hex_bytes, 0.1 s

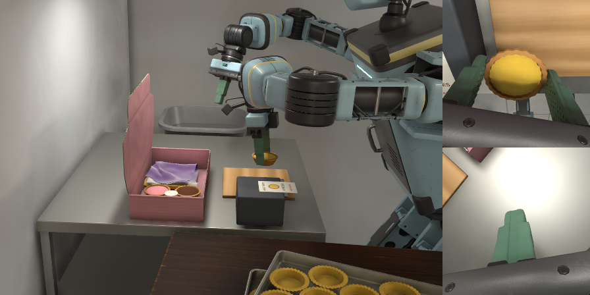R 6 406 1519, -26 91 -33, -80 -1 60, 0. L 124 470 1218, 14 99 -4, 28 0 96, 64. Base. Camera 580, 1 35 94, 100 -3 0

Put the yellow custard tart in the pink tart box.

800800800800800800FFF8617B17D880B8018606B6800800800
